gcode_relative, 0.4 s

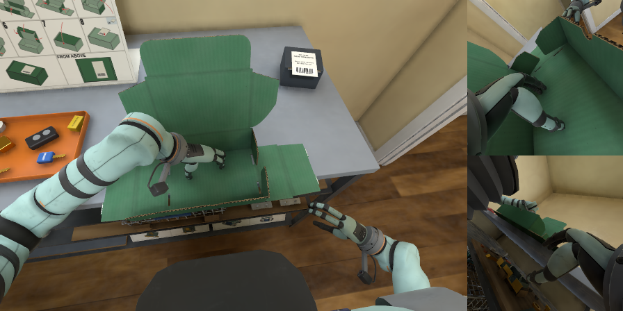R 256 -249 769, 55 67 -50, 32 39 87, 63, tips 13 2 105, 18 76 105, 3 80 105. L 391 16 834, 1 0 -100, -27 96 0, 69, tips 12 2 104, 17 -80 105, 3 -79 104. Base. Head -8 50. Camera 157 -12 1302, 50 -9 -86, -14 -99 2

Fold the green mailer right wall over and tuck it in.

T1 G91 G1 X3.8 Y-0.3 Z-11.0 A0.0 B0.0 C0.0 S46.6
T1 M100 (thumb) 0.2 3.4 -0.2
T1 M100 (index) -0.1 -4.9 0.1
T1 M100 (middle) 0.1 -8.3 0.1
T2 G91 G1 X0.0 Y0.0 Z0.0 A0.0 B0.0 C0.0 S67.9
